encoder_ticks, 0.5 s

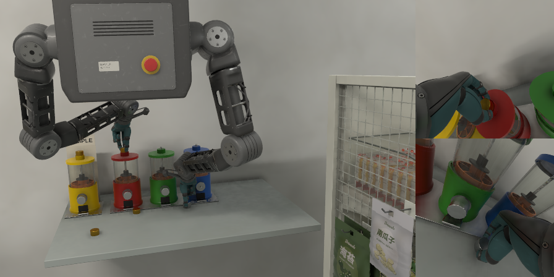R joints -9 15 -28 91 -21 -49 53, 418 -168 21, 0 1 -100, 98 -18 0, 16, tips 15 24 124, 15 67 125, 6 45 63, -10 43 56. L joints 22 15 -47 106 -9 -98 68, 498 79 253, 0 0 -100, -91 -41 0, 22, tips 16 -28 124, 24 -64 125, 6 -66 124, -10 -40 61. Torso joints 576. Base. Camera -1067 -79 572, 97 -12 -19, -13 -99 -3
1944,2218,1728,3082,1811,1492,2653,16,15,24,124,15,67,125,6,45,63,-10,43,56,2295,2222,1512,3258,1947,938,2826,22,16,-28,124,24,-64,125,6,-66,124,-10,-40,61,576,0,0,2048

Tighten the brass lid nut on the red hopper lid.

1943,2219,1728,3083,1812,1491,2652,1,17,45,119,18,48,119,6,45,63,-10,42,56,2306,2351,1512,3318,2155,1146,2565,5,15,-58,112,21,-46,118,6,-54,119,-10,-41,57,576,0,0,2048
